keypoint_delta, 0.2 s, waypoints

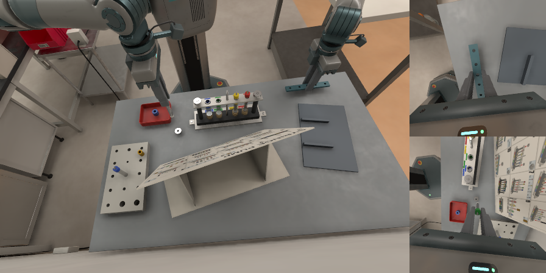R -167 435 361, 0 100 0, 7 0 -100, 16. L 357 623 538, 0 100 1, 7 1 -100, 23. Camera 659, -9 88 46, 99 10 0

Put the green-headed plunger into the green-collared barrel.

R560480524501500484499500515 L500500500499500510501500490
